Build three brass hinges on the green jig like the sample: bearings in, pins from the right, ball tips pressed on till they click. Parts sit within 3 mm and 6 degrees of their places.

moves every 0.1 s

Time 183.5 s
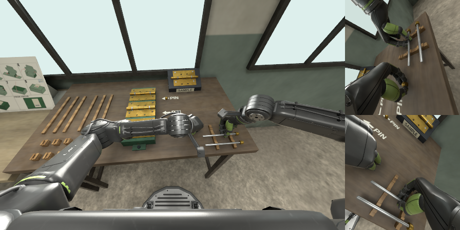C550 R559618322503595469491531595004t515538624i524556625m507557625r490540564l479539558e625554272 L520621324485597522418500443010t516463623i523437625m506438624r491459558l479460553e432591305 E500550

Ri499494498m499495498r500500497 Lt500494498i500505498m500504499
Rr500500497l501500498 Li500505499r499499499l500499499
Rr500500497l500500498 Li499504499
Lr499498499l500499499
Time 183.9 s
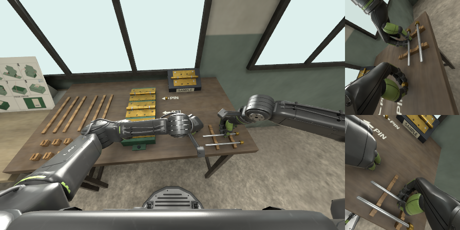C550 R559618322503595469491531595003t515538624i524556625m506556625r491540560l479540555e625554272 L520621324485596522418500443009t516463623i523439625m506439624r490458556l478459551e432591305 E500550

Rr500500497l500500498 Lt501493498
R499496499 L499497499i500503499
R499486500r500501497l500501498 L499485499
R496476502 L499470500t500495498
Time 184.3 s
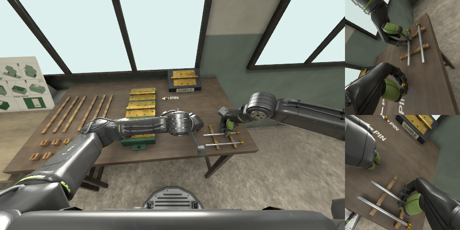C550 R559615323503595470491531595003t515538624i524556625m506556625r491541558l479540553e625553271 L520617324485596522418500443009t516463623i524438625m506439624r490457556l478458551e433590305 E500550

R485473511501500500500 L496456500499499498500t500497499i500502499m500502499
R473478521502499500500r499501499l500501499e483489531 L491450501498498496500e502489506
R465486529502500500500 L478462505496495492500t500496499i499502500e481489502
R462494531502500500500 L466480509494493488500t500495499m500503499e459497493
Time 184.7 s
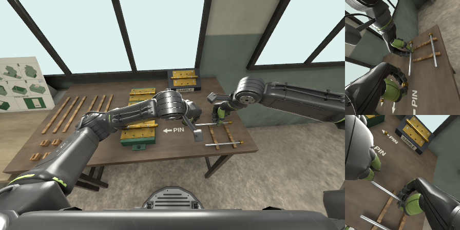C550 R547608332502596472491529595003t515538624i524556625m506556625r490542556l478541552e618549283 L513600326493598517421505438010t516464623i524438625m506439624r490457556l478458551e430584308 E500550

R460497532503500500500r500502499l500501499 L459491512493492485500t500493498
R460498532503500500500 L459496511493491484500t500496499m500502499
R461498531503500500500 L460497511493491484500t500496499m500503499
R462498531503500500500 L461497511493491484500
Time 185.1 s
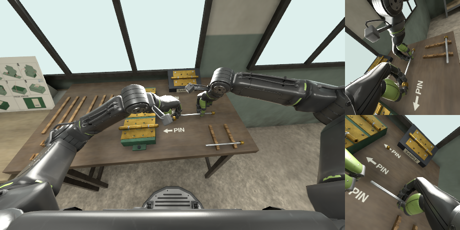C550 R531607346503597475491525596003t515538624i524556625m506556625r490543556l478542551e604550298 L498599331515599507432515428010t516464623i523438625m506439624r490457556l478458551e410589298 E500550

R462498532503501501500 L461497511493492484500
R461498531503501501500 L460498511493492485500
R459499526503500500500e458498522 L460498511493491485500
R459500520503500500500 L460498511493491484500
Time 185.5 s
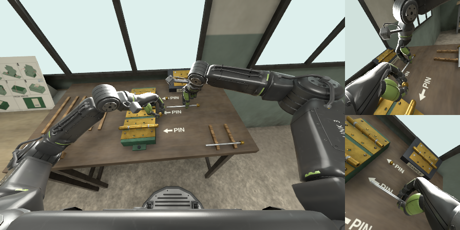C550 R513607359502598478491522597003t515538624i524556625m506556625r490543556l478542551e587549309 L482598335537593500447521418010t516464623i523438625m506439624r490457556l478458551e393591283 E500550

R465501511 L461499511493492484500
R475502502 L462499510492492485500
R488501499 L462499510492491485500
L462498511493491484500
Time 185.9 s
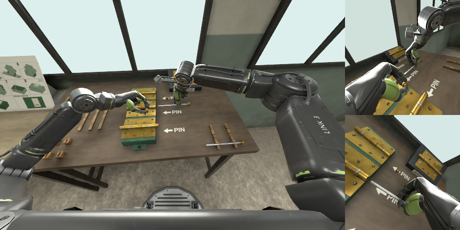C550 R504608361502598479491521597003t515538624i524556625m506556625r490543556l478542551e576550313 L466597340558581496463522410010t516464623i523438625m506439624r490457556l478458551e382589268 E500550

L462498510493491484500
L462499510493491485500e488493477
L462499510493492485500e491495480
L463499510493492484500
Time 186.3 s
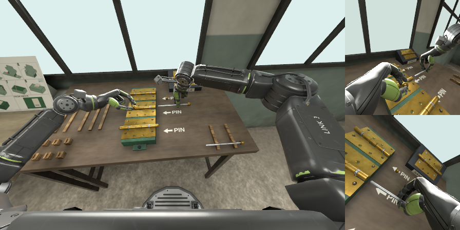C550 R504608361502598479491521597003t515538624i524556625m506556625r490543556l478542551e577550313 L449596345576565497480519404010t516464623i523438625m506439624r490457556l478458551e377587257 E500550

L463499509493492484500
L463499509493492485500
L464499509492491485500
L464500509492491484500
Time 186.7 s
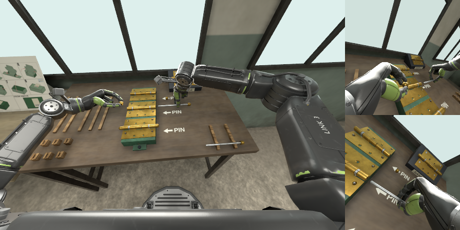C550 R504608361502598479491521597003t515538624i524556625m506556625r490543556l478542551e577550313 L433596350589545502497510401010t516464623i523438625m506439624r490457556l478458551e376589252 E500550

L464501509493492484500
L468506509493492485500
L485523507495494490500
L503539505497497494500t501494498
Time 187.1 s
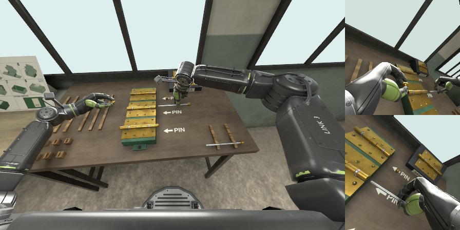C550 R504608361502598479491521597003t515538624i524556625m506556625r490543556l478542551e577550313 L423602354596528508508501400010t516464623i523438625m506439624r490457556l478458551e380595250 E500550

L516536502
L519523501
L513509500e503504501
hold
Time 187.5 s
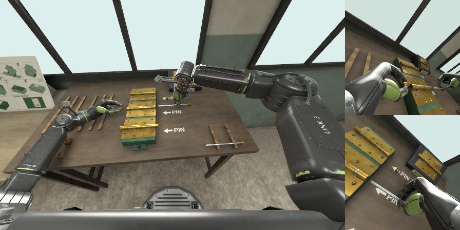C550 R504608361502598479491521597003t515538624i524556625m506556625r490543556l478542551e577550313 L429611354596527508508501400009t516463623i523438625m506439624r490457556l478458551e384601251 E500550

hold
hold
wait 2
R502499499 L502499499
L503499499
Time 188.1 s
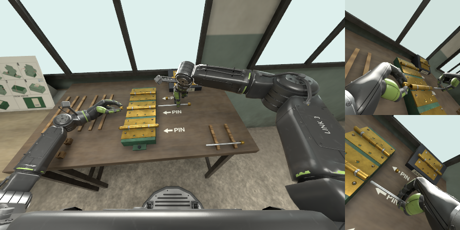C550 R504608361502598479491521597003t515538624i524556625m506556625r490543556l478542551e577550313 L429611355596527508508501400009t516463623i523438625m506439624r490457556l478458551e384601251 E500550

R502499499
hold
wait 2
R499501500
R496503501
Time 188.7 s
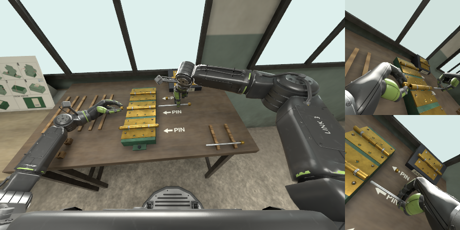C550 R504609361502598479491521597003t515538624i524556625m506556625r490543556l478542551e577551313 L429611355596527508508501400009t516463623i523438625m506439624r490457556l478458551e384601251 E500550

R495504501
R496503501
R496501500
R495500499 Lt500495499
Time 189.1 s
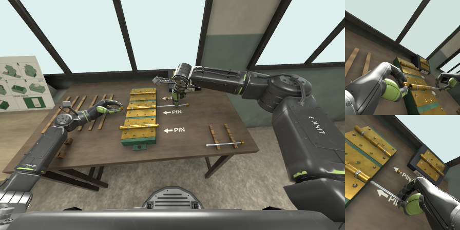C550 R502610362502598479491521597003t515538624i524556625m506556625r490543556l478542551e574552314 L429611355596527508508501400009t516463623i523438625m506439624r490457556l478458551e384601251 E500550

R493499498
R492499498
hold
hold
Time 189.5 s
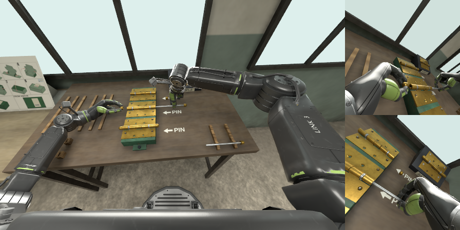C550 R499611361502598479491521597003t515538624i524556625m506556625r490543556l478542551e572552314 L429611355596527508508501400010t516464624i523438625m506439624r490457556l478458551e384601251 E500550

R501498499
hold
hold
hold
R492499499
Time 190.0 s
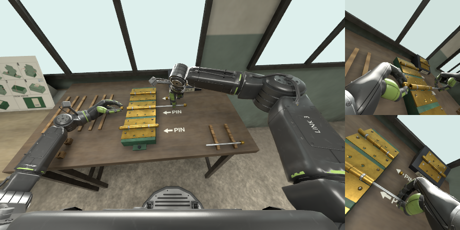C550 R499610361502598479491521597003t515538624i524556625m506556625r490543556l478542551e572552314 L429611355596527508508501400010t516464624i523438625m506439624r490457556l478458551e384601251 E500550

R484499498
R478499497
R477498497e479499503
R477498497e477497503
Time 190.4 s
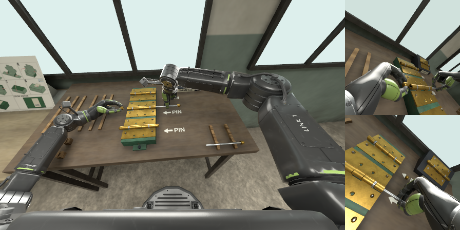C550 R489611360502598479491521597003t515538624i524556625m506556625r490543556l478542551e564552316 L429611355596527508508501400010t516464624i523438625m506439624r490457556l478458551e384601251 E500550

R477499497t501507498i499495498m500496498
R480500497t500502499i500498499m500499499
R484499498t500499500i500501500m500501500
R492499499t500497500i500504500m500504500
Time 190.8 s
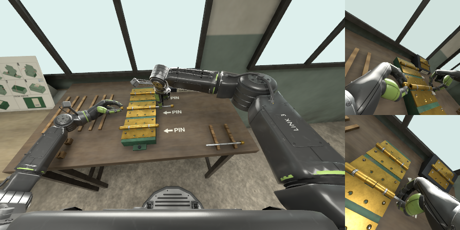C550 R481611360502598479491521597006t515536624i524557625m506557625r490543556l478542551e556552316 L430611355596527508508501400010t516464624i523438625m506439624r490457556l478458551e384601251 E500550

R499499499t500496500i500506500m500506500
R506499499t500491500i500510500m500509500r500498504l500498503 L501498499
R510498499501500500500l501497505
R516498500504499500500t500495500r500498507l500499503
